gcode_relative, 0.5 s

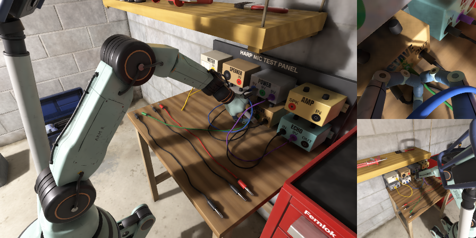R 683 -29 33, 61 -40 -69, -79 -31 -52, 4, tips 0 -1 127, 9 10 135, -12 10 134. Base. Camera 96 -428 535, 40 70 -60, 84 -53 -6

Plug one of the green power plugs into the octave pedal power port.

G91 G1 X-2.6 Y1.3 Z-1.6 A0.2 B-4.1 C2.4 S0.0
M100 (base) 0.3 0.0 0.0
